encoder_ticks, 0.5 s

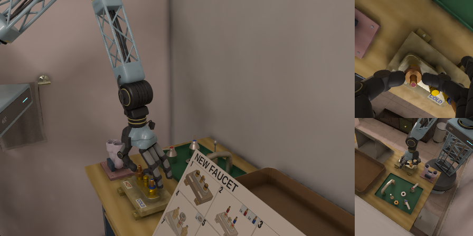R joints -16 44 -27 123 51 24 -18, 583 -66 880, 0 1 -100, 82 -57 0, 27, tips 0 -27 158, 30 95 176, 0 24 160, -30 95 176. Torso joints 593. Camera 597 -1047 1453, 11 93 -36, 99 -12 -1
1871,2548,1741,3452,2630,2325,1840,27,0,-27,158,30,95,176,0,24,160,-30,95,176,593

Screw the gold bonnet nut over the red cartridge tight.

1928,2531,1810,3453,2532,2291,1633,32,0,-30,158,30,95,176,0,26,161,-30,96,176,593
